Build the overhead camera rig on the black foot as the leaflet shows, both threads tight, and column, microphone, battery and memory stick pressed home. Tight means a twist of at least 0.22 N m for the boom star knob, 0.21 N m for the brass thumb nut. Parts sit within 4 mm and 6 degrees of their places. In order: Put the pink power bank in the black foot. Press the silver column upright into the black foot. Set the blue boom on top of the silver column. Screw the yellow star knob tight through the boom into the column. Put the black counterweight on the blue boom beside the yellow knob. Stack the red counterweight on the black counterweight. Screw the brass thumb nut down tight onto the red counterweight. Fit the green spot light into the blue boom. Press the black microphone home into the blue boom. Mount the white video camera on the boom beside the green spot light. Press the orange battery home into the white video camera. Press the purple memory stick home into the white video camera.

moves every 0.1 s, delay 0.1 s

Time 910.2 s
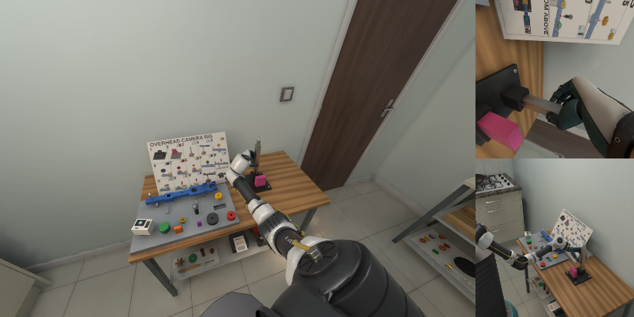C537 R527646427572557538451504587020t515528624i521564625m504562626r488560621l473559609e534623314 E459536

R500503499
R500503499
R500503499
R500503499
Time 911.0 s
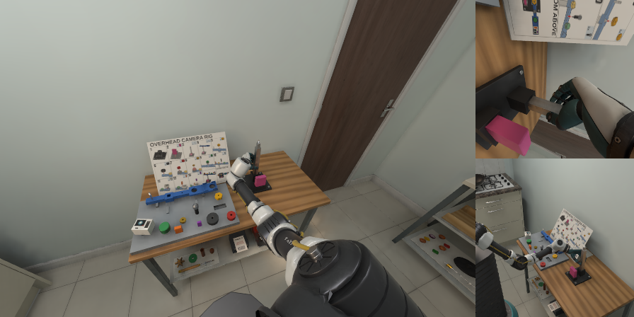C537 R527651427572557538451504587020t515528624i521563625m504562626r488560621l472559609e533623314 E459536

R500503499
R500504499
R500504499
R500503499
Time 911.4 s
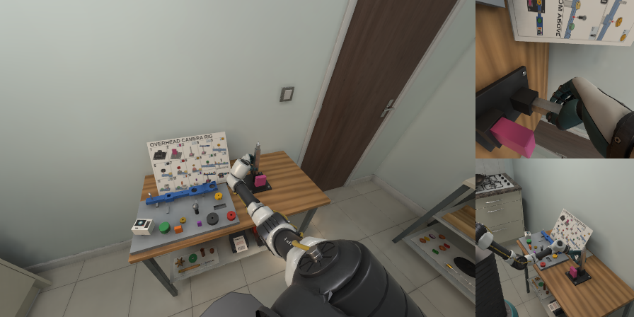C537 R527653427573557538451504587020t515528624i521563625m504562626r488560621l472559609e533623314 E459536

R500503498
R500503498
R500503499
R500503499
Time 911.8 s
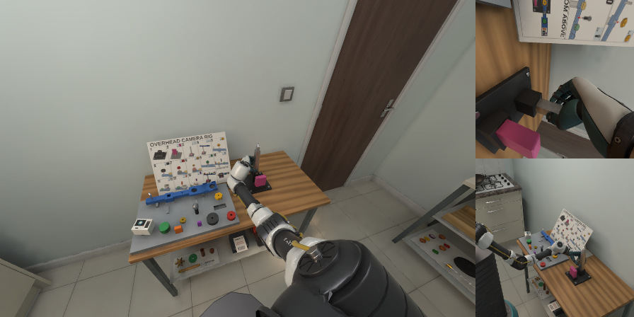C537 R527656427573557538451504587020t515528624i521563625m504562626r488560621l472559609e532623313 E459536

R500503499t498526491i500486496m500495498r500499500l500498499
R500503499
R500498499
hold
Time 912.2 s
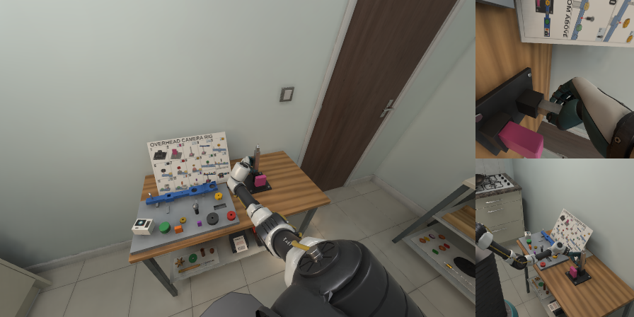C537 R527657427573557539451504587020t514527624i521563626m504562626r488561622l472559609e532623314 E459536

hold
hold
hold
hold
Rt501531488i499484494m501494497r500497499
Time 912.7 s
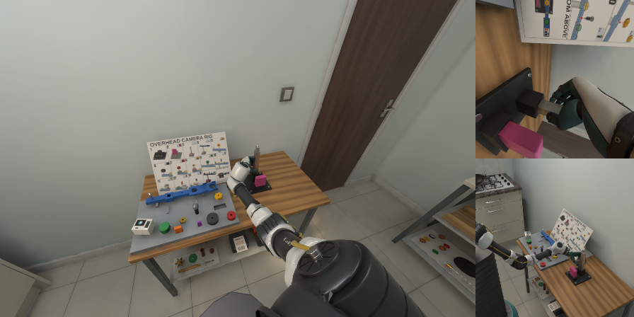C537 R527657427572557538451504587020t514528624i521563626m504562626r488561622l472559609e532623314 E459536

R501500499t502536484i499481492m501492496
R501502499t502537483r500496499
R500504499i499481493
R500506499t503537484l501497499
R500508499
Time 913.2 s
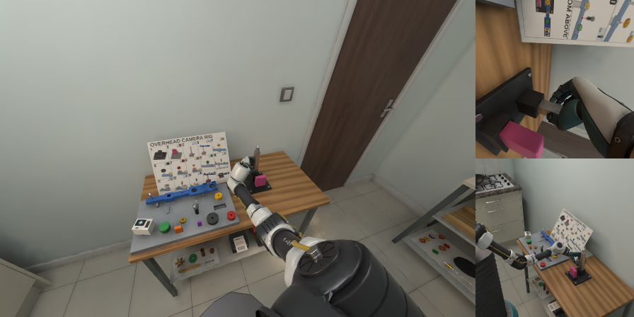C537 R527657427573557539451504587019t513528624i521563625m504561625r487560622l471559609e532623314 E459536

R500510499
R500511499
R500512499
R500514499t507538484i500479492m500490496r501494498l502499500
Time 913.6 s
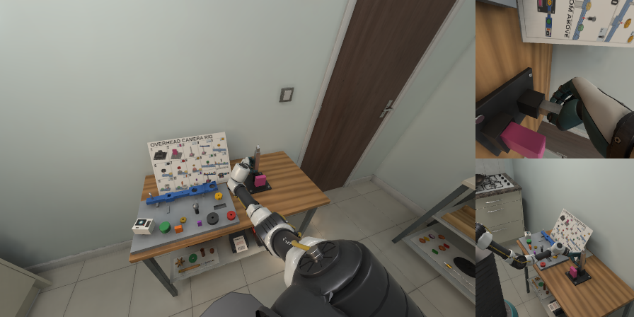C537 R527658428573556539451503587019t512528624i520563625m504561625r487560622l471559609e531623315 E459536

R500516499
R501517499
R501518499
hold
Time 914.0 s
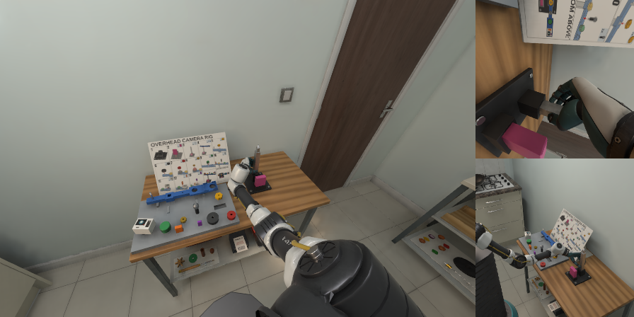C537 R527659429573556539451503587019t511527624i522562625m503561625r487559622l471559609e531623316 E459536

R501514500
hold
hold
R501509499
R501506498499500500500
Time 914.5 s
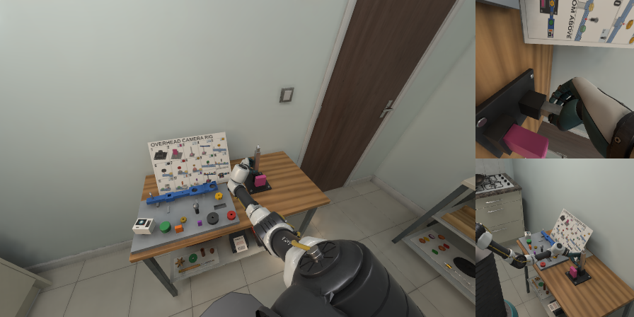C537 R527659429573556539451503587019t509527624i522562625m503561625r487559622l472559609e530623316 E459536

R501502498500500500500
R500499498501500500500
hold
hold
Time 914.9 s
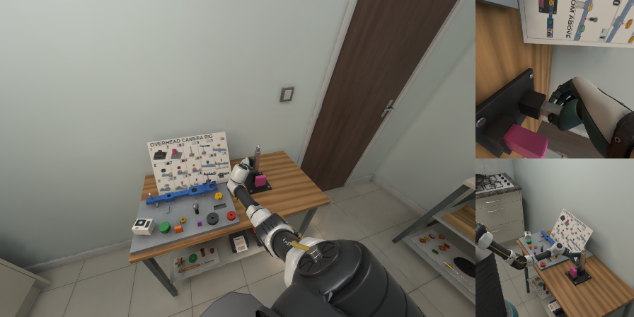C537 R527658427573556539452502587020t510527624i523562625m503561625r487559622l472559609e531624313 E459536

R500499498t506530490i498485495m501493497r501496498
Rt502510498i499495499m500498499r500498499l500499500
Rt500499500i500501500m500501500r500501500l500501500
R499497498t500497500i500503500m500503500r500503500l500503500
R495494496t500495500i501504500m500505500r500505500l500504500
R490490493t503489499i500513499m500513499r500516500l500514500
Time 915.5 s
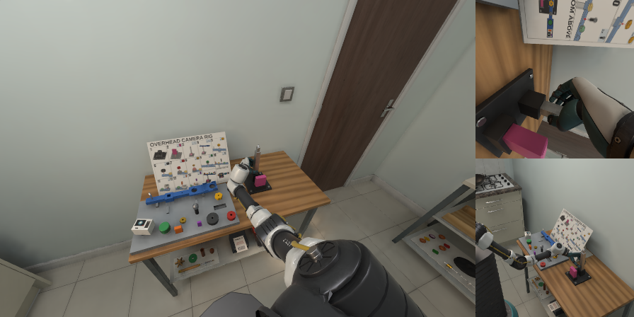C537 R527658426573556539451502587025t510524624i523565626m504564625r487562622l473562609e531624313 E459536

R486487491t504493500i499510500m500511500r500513500
R483485489500500500500t504497500l500512500
R476485487498501504500t502501500i499501500
R468487485496502508500t501502500
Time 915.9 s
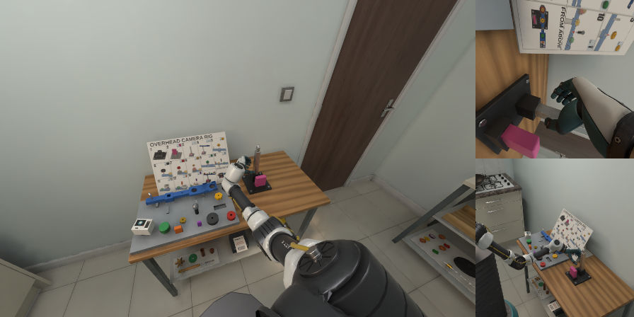C537 R520654423573556539451502587044t514516624i522576626m504575625r487576622l473577609e529625311 E459536

R460489484494503511500i499500500
R455491482493503513500
R453493481493503514500
R453494481494503514500
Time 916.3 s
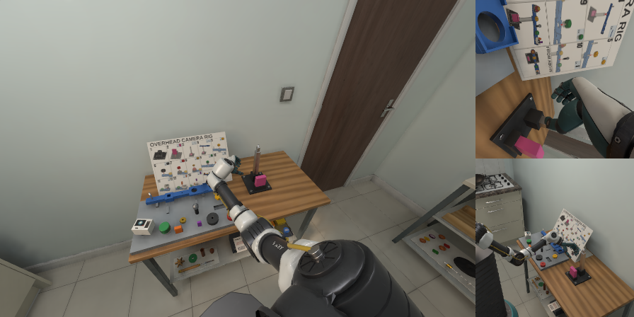C537 R503651416563571531454502589042t515518624i521576626m504575625r487576622l473578609e520625310 E459536

R453495481494503515500
R452496481493503515500
R452497481493503515500
R453498481494504515500
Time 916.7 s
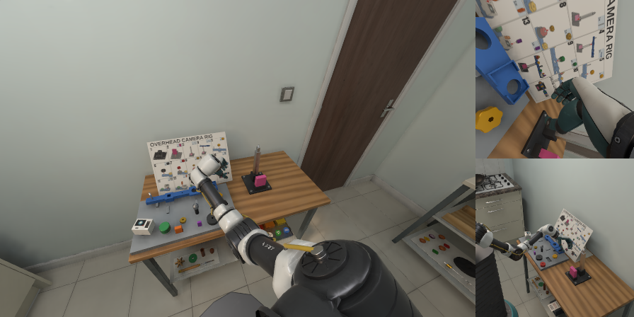C537 R482650408548585521458501591042t515518624i521576626m504575625r487576622l473578609e509623308 E459536

R454499481494504515500
R454500482494503515500
R453501481494503516500
R453502481495503516500
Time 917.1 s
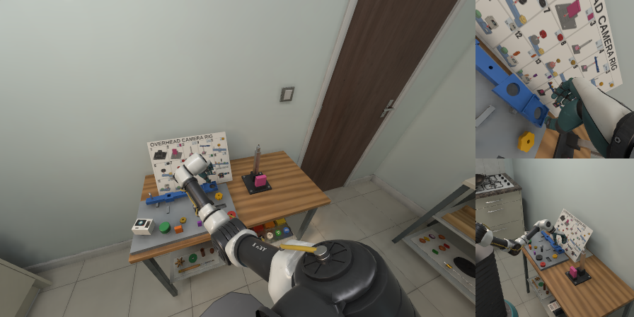C537 R461651400528595510462501593042t515518624i521576626m504575625r487576622l473578609e499620306 E459536

R454503481495503515500
R455504482495503515500
R459505484496503514500
R465507486497502512500
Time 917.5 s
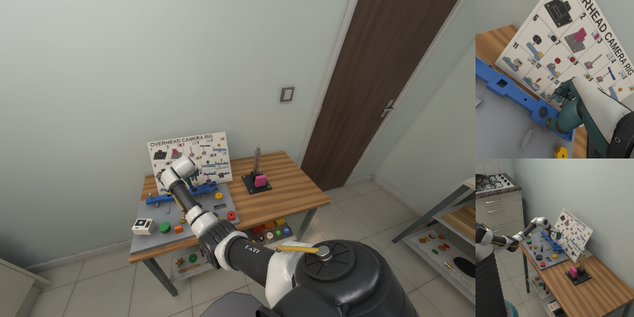C537 R441653392507600502467500594042t515518624i521576626m504575625r487576622l473578609e491617303 E459536

R473506488497502510500
R480506491498501508500
R487509493499501505500
R493510496499501503500
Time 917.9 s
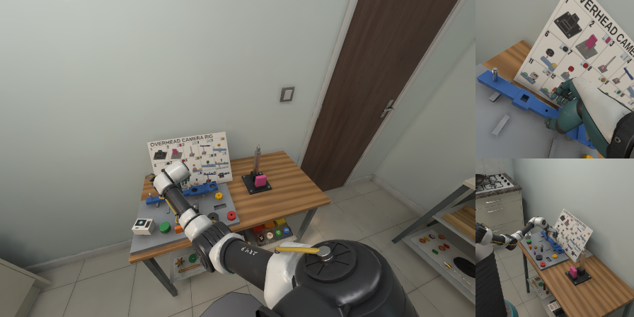C537 R430657388494600498469500595042t515518624i521576626m504575625r487576622l473578609e488616301 E459536

R498506498
R500500499500500501500
hold
hold
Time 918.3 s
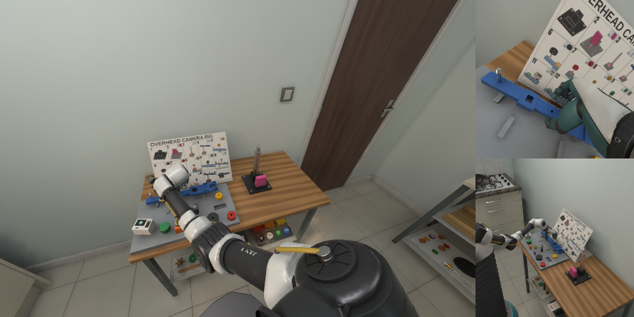C537 R429660388492600497470500595042t515518624i521576626m504575625r487576622l473578609e487616301 E459536

hold
R500505500
R501511502500499500500
R501513501
R501510500
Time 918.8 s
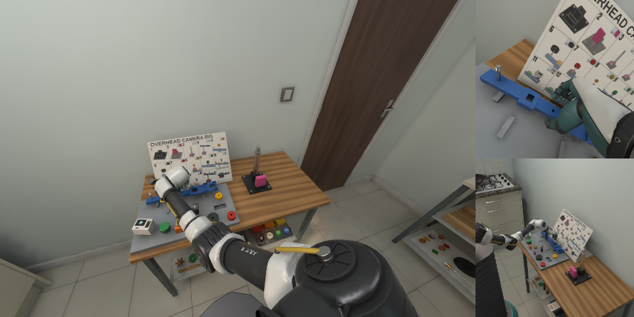C537 R429662388492600497469500595042t515518624i521576626m504575625r487576622l473578609e488616301 E459536

R500509498
R500507498
R500504498
R500500499
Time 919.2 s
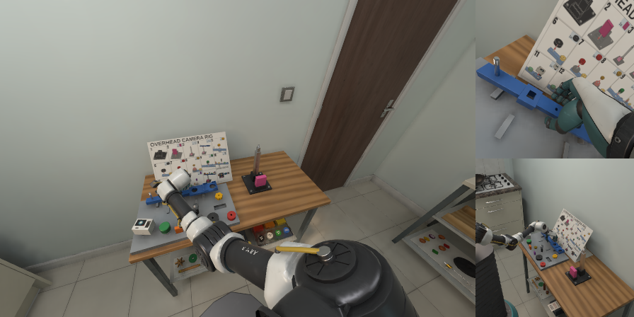C537 R429667388492600497469500595042t515518624i521576626m504575625r487576622l473578609e488616301 E459536

hold
Rl500499500
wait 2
Rt500504501i500494500m500495500r500494500l500501500
hold
Rt500505500i500494500m500495500r500494500
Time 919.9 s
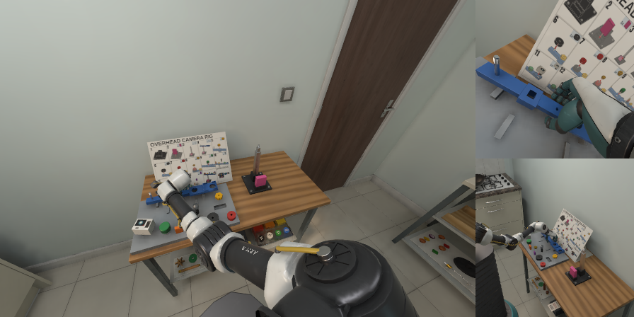C537 R429667388492600497469500595040t515519624i521574626m504574625r487574622l473579609e488616301 E459536

Rt500506500i500494500m500495500r500494500
Rt500505500i500494500m500495500r500494500
Rt500505500i500494500m500495500r500494500
Rt500501500i500499500m500495500r500499499
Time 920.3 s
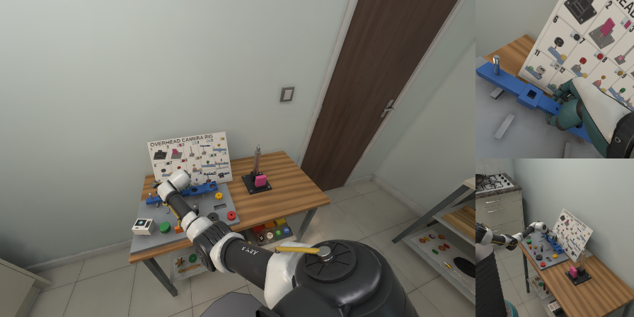C537 R429667388492600497469500595026t515525625i521566626m504567625r487566622l473579609e488616301 E459536

Rt500503499i500497499m500499500r500498499
Rt501514497i500492498m501498499r500498499
Rt503525492i500487496m501495498
Rt503532488i499483494m500492497r500496499l500499500
hold
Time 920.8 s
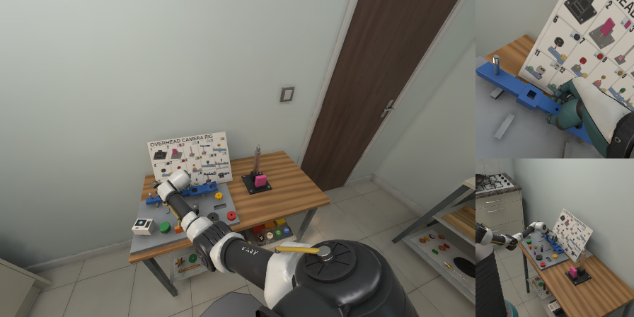C537 R429667388492600497469500595023t515527624i521564626m504565625r487565622l473579609e488616301 E459536

R500495499i499482494
R500490499r501496499l500499500
R500483499502500500500
R501477498504500501500
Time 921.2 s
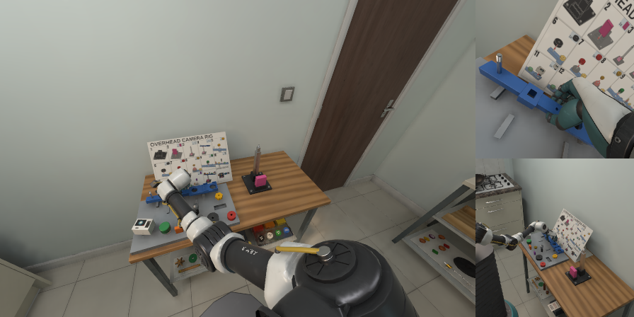C537 R430666388492600497469500595022t515528624i521565626m503565625r487564622l472578609e488616301 E459536

R504472498506500502500
R508465500509500502500
R513460502511500503500
R520456504513500504500
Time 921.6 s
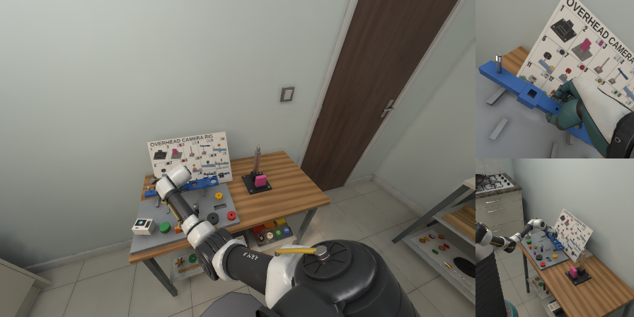C537 R432654389489599508469489594022t516528624i521565626m503565625r488564622l472578609e490620298 E459536

R527455507514500504500
R531456509514500504500i499481493m501491496l500499500
R535458510512500504500
R537461511511500503500
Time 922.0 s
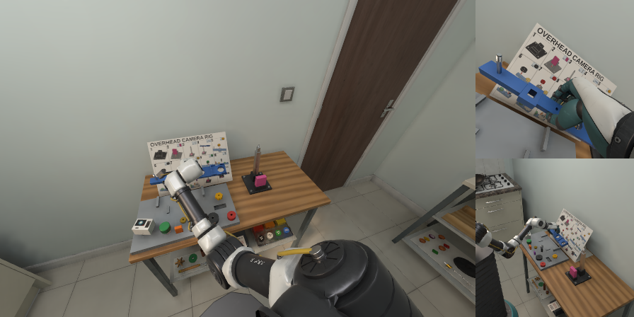C537 R443636393483595527470469590022t516528624i521565626m504565625r488564622l472577609e497626295 E459536

R539463512508500502500
R540466513
R541468514
R543468515501500500500
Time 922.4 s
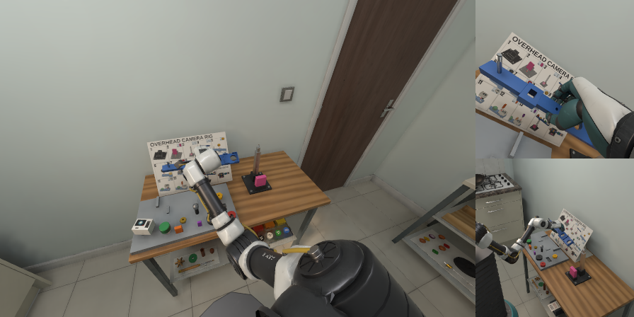C537 R460622400480591535471460587022t516527624i521565626m504564625r488564622l472577609e509628301 E459536

R543471515
R544473514t501530489l500499500
R545474515
R546476516
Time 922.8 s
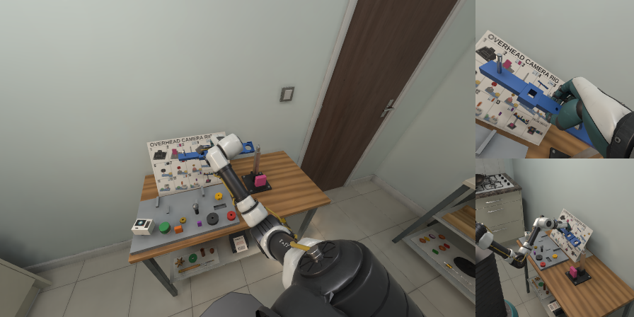C537 R478611406480591536471459587022t516527624i521564626m504564625r488564622l472577609e528624312 E459536

R547478516
R547480516
R548481516499499499500
R549483517496499498500
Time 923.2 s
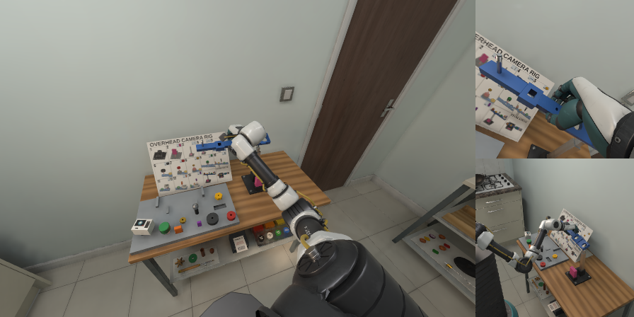C537 R497603414480591536471460587022t516527624i521564626m504564625r488564622l472576609e553613320 E459536

R550485518493500498500
R549488518491501497500
R548490518489500496500
R549493519487500495500
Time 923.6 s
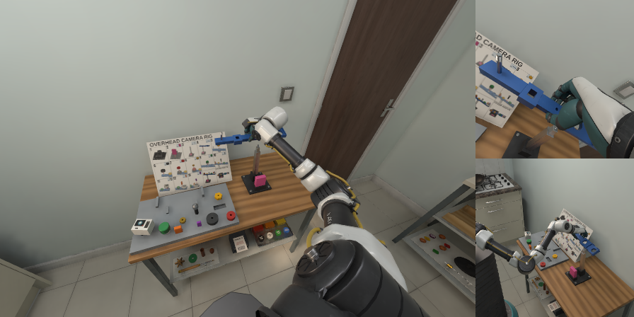C537 R518599422484595525469471591022t516527624i521564626m504564625r488564622l472576609e572595324 E459536

R546498518487500496500
R541504516488500496500
R532508512490500496500
R522510507492500497500t500530489l500498500
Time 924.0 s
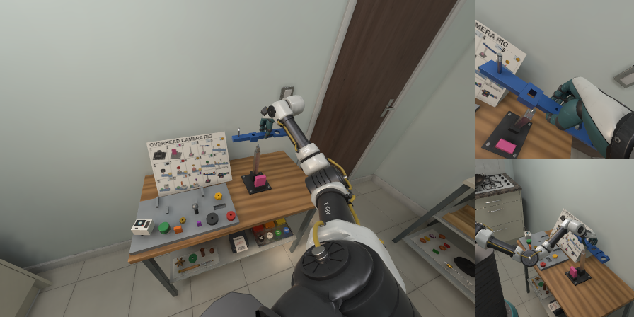C537 R537600429489599507468490594022t516527624i521564626m504564625r488564622l472576609e567588330 E459536

R513512503494500497500
R506512500497500498500
R501509498499500499500
R500503498
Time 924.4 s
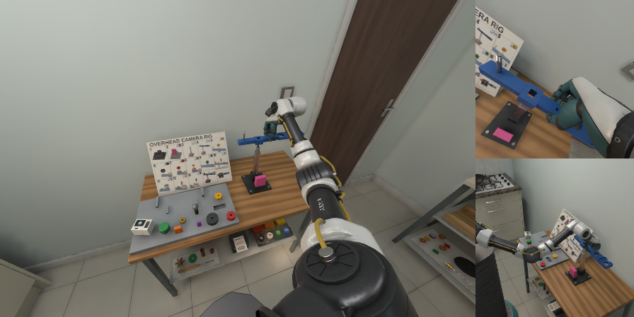C537 R542606431491600499467498594022t515527624i521564626m504564625r488564622l472575609e560586334 E459536

hold
R500497498
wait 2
R501497497
hold
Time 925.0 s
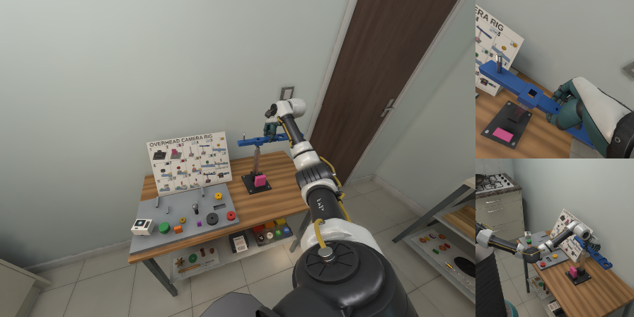C537 R542607431492600499467498594022t515527624i521564626m504564625r488564622l472575609e560587334 E459536

R502496497500499499500
R501497498
R500499499500498500500
R499502499500498500500
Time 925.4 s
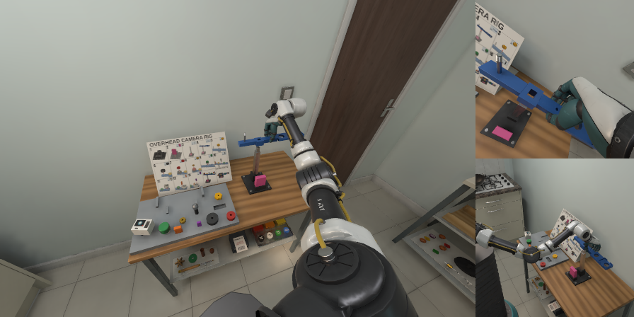C537 R543607431492600499466499594022t515527624i521564626m504564625r488564622l472575609e560587334 E459536

R499502498
R500503498501499499500
R500502498
R500501497500499500500
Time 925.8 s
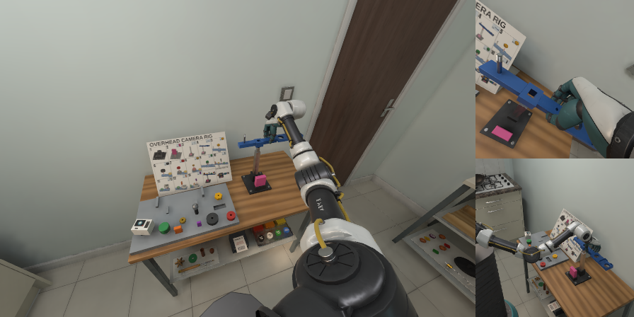C537 R543609431493600499464499593022t515527624i521564626m504564625r488564622l472575609e560587334 E459536

hold
R500498498
R500497498
hold
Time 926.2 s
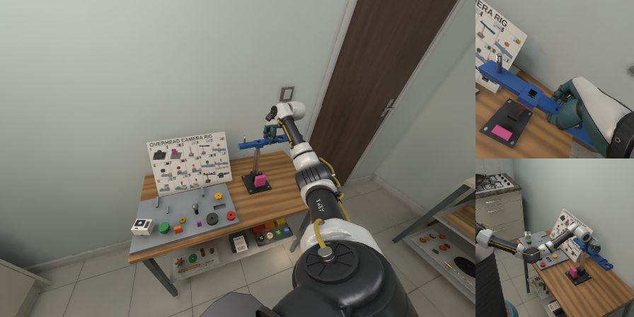C537 R543611431493600498464499593022t515527624i521564626m504564625r488564622l472575609e560587334 E459536

hold
hold
R500497497t499530489l501499500
R500497496
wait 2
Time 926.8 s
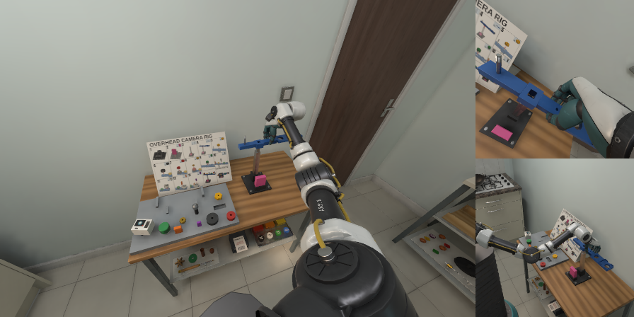C537 R543611431493600498463499593022t514527624i521564626m504564625r488564622l473575609e560588333 E459536

R500496498
hold
R500497498
R500498498
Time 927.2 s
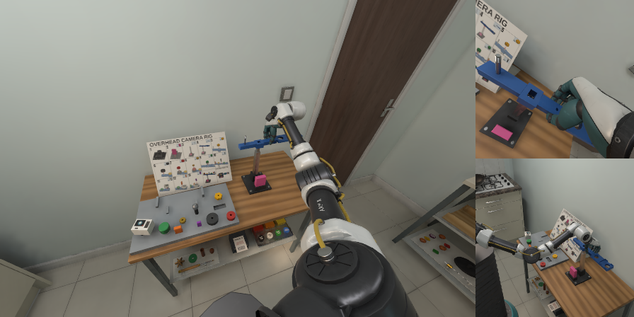C537 R543611431493600498464499593022t514527624i521564626m504564625r488564622l473575609e560587333 E459536

R499498499500501500500
hold
R499498498501501499500
R500499497501501499500
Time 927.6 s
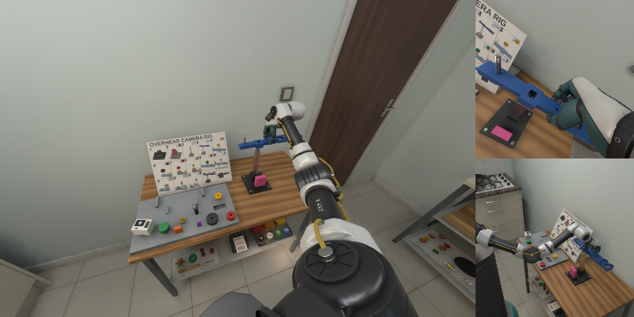C537 R543611432493600498464499593022t514527624i521564626m504564625r488564622l473575609e559588334 E459536

hold
R500498498500501500500t501530489l499499500
R500499497
R500500497
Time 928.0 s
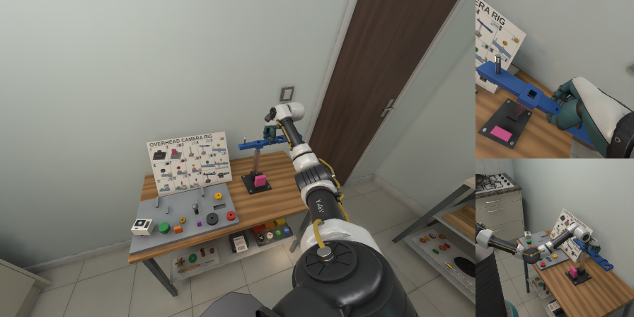C537 R543611432493600499466499594022t514527624i521564626m504564625r488564622l473575609e560588333 E459536

hold
R500499498
R500499498
R500500498
